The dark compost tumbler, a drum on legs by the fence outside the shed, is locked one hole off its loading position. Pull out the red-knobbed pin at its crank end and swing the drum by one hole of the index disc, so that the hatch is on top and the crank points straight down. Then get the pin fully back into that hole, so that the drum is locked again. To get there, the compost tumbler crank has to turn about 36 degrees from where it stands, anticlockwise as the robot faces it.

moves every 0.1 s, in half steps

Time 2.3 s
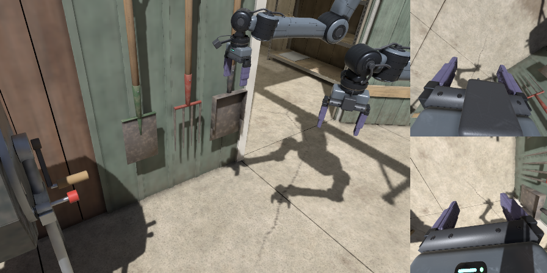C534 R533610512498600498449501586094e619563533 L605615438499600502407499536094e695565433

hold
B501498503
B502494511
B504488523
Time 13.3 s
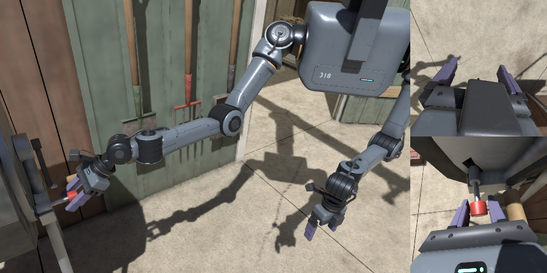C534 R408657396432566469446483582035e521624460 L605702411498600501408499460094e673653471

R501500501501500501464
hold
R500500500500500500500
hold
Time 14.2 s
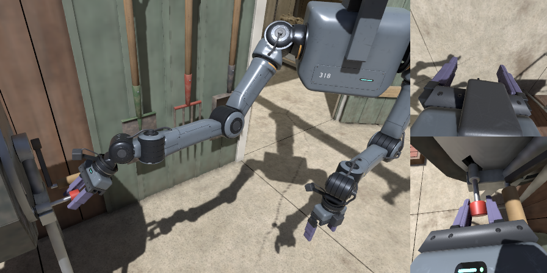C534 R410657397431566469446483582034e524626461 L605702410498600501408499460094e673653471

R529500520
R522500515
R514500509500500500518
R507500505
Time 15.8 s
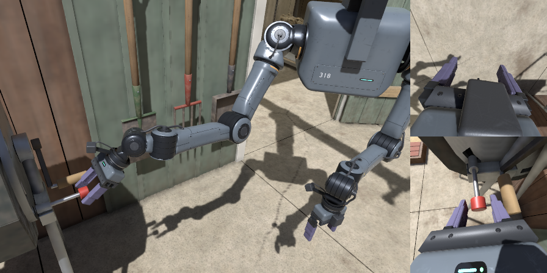C534 R419654402431566469446483582052e531634465 L605702410498600501408499460094e673652471

R544452539484500488500
R521458559477500483500
R490470572474500480500
R459496562474500480500
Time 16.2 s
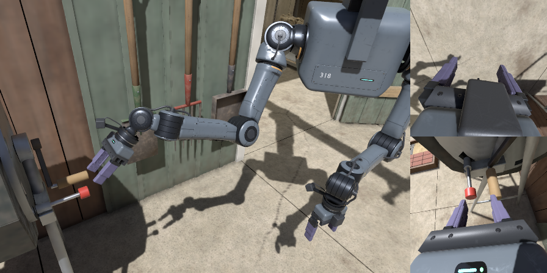C534 R424646412438567459445500584052e537636464 L606702411498600501408499460094e673652471

R440524538475500485500
R443540503483500491500e467462473
R457542480
R468536477
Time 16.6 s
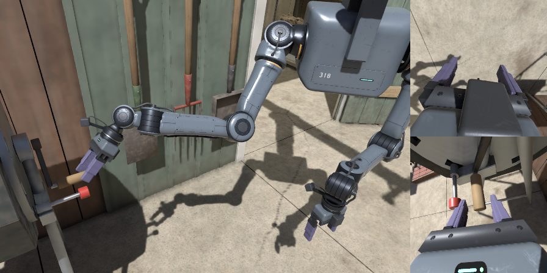C534 R412652416444566449446518582052e531628457 L605702410498600501408499460094e673652471

R480524484500500500460
R488512490500500500460
R493506495501502501460
hold
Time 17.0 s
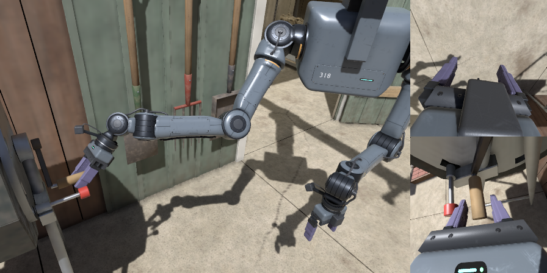C534 R409656414444566449446517582049e528626457 L605702411498600501408499460094e673652471

R501502499500500500460
R500500500500500500466
hold
hold
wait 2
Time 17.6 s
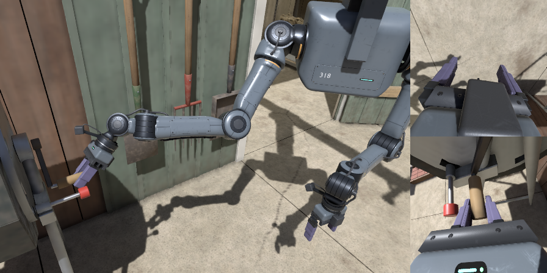C534 R409656414444566450446517582032e528626457 L605702411498600501408499460094e673652471

R497504506506500503500
R492510512511500506500
R483516523519500512500
R477522534525498518500
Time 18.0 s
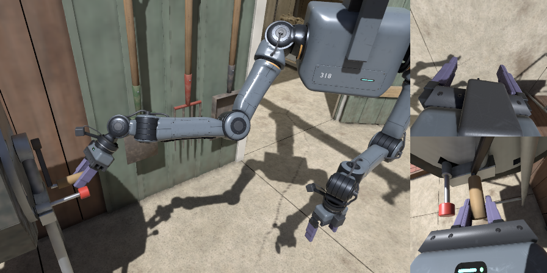C534 R408657415440567456445506584032e528628460 L606702410498600501408499460094e673652471

R471524543530498521500
R468522548532498523500
R467518549530498521500
R468512545528500518500e481514542
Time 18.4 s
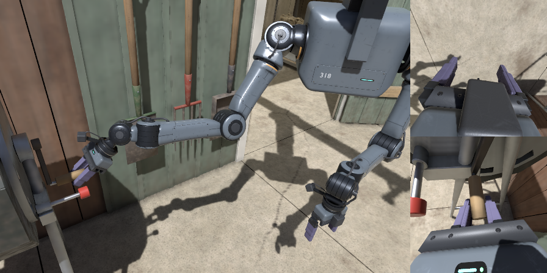C534 R402661424429565472447476581032e526632468 L606702410498600501408499460094e673653471

R471506543526500517500
R474502537522500515500
R480500529516500512500
R485498522512500508500
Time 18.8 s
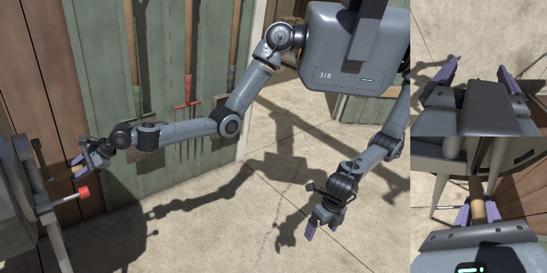C534 R398662430422560483450458576032e522634475 L605702410498600501408499460094e673653471

R489498515506500503500
R494498508501500501521
R497498506
hold
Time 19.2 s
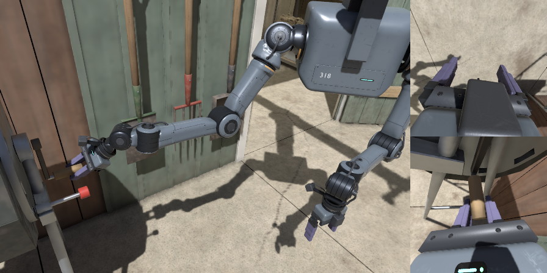C534 R397662432421559485452454574032e522634476 L605702410498600501408499460094e673652471

hold
hold
hold
hold
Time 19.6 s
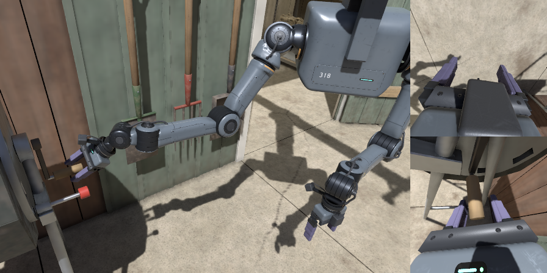C534 R396662433421559485452454575053e522634476 L605702411498600501408499460094e673652471

hold
hold
hold
R518488502
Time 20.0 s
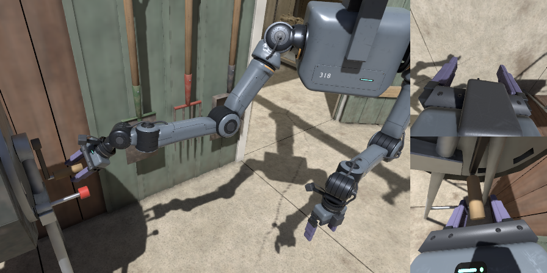C534 R397662433421559485451455575053e522634476 L605702411498600501408499460094e673652471

R538472503
R559462500499500499500
R571456492497500497500e536526513
R574458468495500494500e528516504
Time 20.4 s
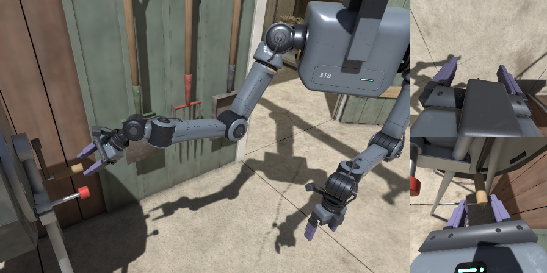C534 R410653431422560483451457575053e529640478 L605702411498600501408499460094e673652471

R570462444492500494500e519504488
R563470424492500494500
R552482412493500495500
R531500407493500495500
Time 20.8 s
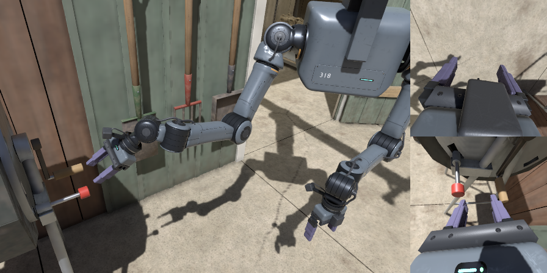C534 R423648414424562479449463578053e533639472 L605702411498600501408499460094e673652471

R507516410494500497500e495468447
R480530434497500497500e485468460
R461538463e479470474
R460534483
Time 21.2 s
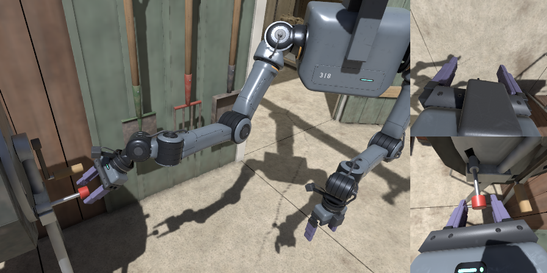C534 R418654401425563479448465578053e530632463 L605702410498600501408499460094e673653471

R469524493499500501460
R483516496499500501460
R493508498500500500460
hold
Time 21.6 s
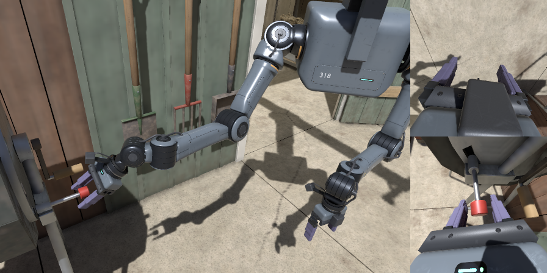C534 R415657400425563478449466579051e528629462 L605702411498600501408499460094e673652471

hold
R499500501500500500460
R500500500500500500490
R500500500500500500490
R500500500500500500490
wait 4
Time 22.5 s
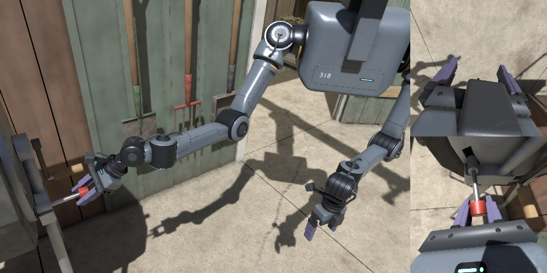C534 R414657400425563478449466579034e528629462 L605702411498600501408499460094e673652471

R492500494
R484502488
R477502483
R475502482
